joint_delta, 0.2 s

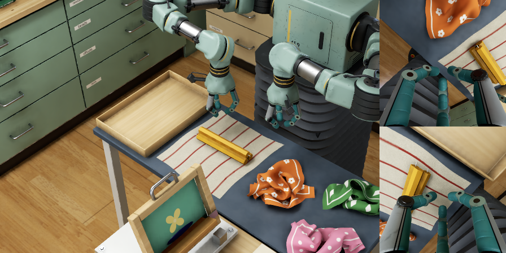R joints 99 35 -99 128 -117 99 61, 379 -127 73, 0 0 -100, -100 0 0, 26, tips 0 -22 146, 18 10 145, -18 10 145. L joints 101 28 -92 131 -113 105 58, 345 84 117, 0 1 -100, 98 -21 0, 19, tips 0 19 145, 14 -8 143, -14 -8 143. Torso joints 298. Base. Camera 1498 854 1324, -53 -53 -66, -68 73 -5

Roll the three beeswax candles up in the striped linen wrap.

R489524493544482497523506t500498501i503502501m497502501 L454472485499449490603513t500504502i506496503m494496503 B500500500
